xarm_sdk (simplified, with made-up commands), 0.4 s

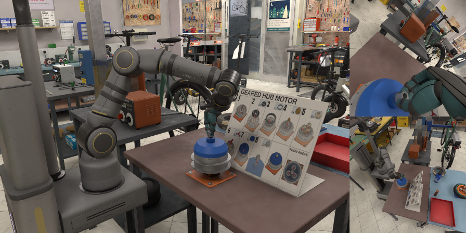R 402 -166 168, -1 0 -100, 39 92 0, 8, tips 13 28 104, 18 51 106, 3 47 104. Base. Camera -260 -860 520, 57 77 -29, 80 -60 -4
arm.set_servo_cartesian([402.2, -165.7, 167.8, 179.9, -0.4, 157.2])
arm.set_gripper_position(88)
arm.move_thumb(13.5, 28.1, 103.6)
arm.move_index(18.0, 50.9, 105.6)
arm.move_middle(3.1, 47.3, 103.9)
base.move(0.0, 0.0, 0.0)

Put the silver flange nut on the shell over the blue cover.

arm.set_servo_cartesian([400.4, -165.4, 165.7, 180.7, -0.3, 101.6])
arm.set_gripper_position(0)
arm.move_thumb(17.1, 46.0, 96.7)
arm.move_index(16.7, 33.4, 98.4)
arm.move_middle(3.3, 46.0, 103.4)
base.move(0.0, 0.1, 0.0)
